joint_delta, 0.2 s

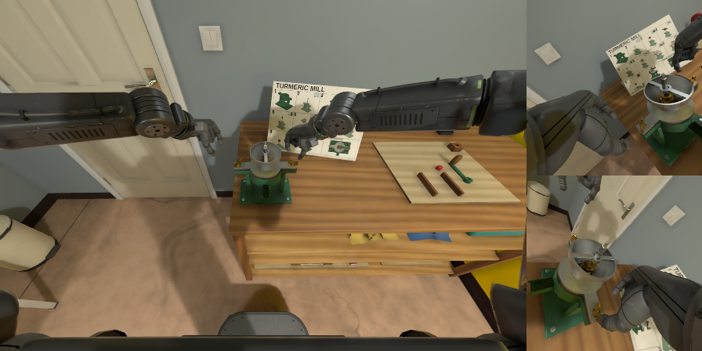R joints 118 36 -129 102 91 -30 27, 568 -97 212, 1 2 -100, 77 63 2, 23, tips 12 15 104, 12 64 105, 5 36 62, -9 34 55, -18 33 49. L joints 118 51 -119 115 72 -43 69, 542 133 255, 1 -26 -97, -98 17 -6, 23, tips 12 -15 105, 13 -64 105, 5 -37 62, -8 -34 56, -18 -33 50. Torso joints 731. Base. Head 0 49. Camera 138 1 599, 65 0 -76, 0 -100 0

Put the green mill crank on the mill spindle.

R508562534548447469610500t500500500i501500500m500500500r500500500l500499501 L519575509552486489581501t501501500i500500500m500500500l500500500 B500500500 E500500
